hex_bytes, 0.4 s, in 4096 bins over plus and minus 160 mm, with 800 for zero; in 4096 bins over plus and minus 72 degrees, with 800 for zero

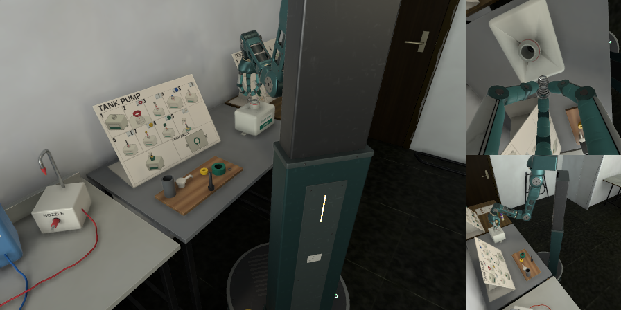R 56 491 1263, 0 100 -1, 2 -1 -100, 17, tips 0 -18 152, 15 9 152, -14 8 152. Base. Camera 692, -2 54 84, 100 3 0

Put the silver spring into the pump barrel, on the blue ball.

9445E9831800800800FCB8008047FE7F17FF7F380D7F37F5800800800
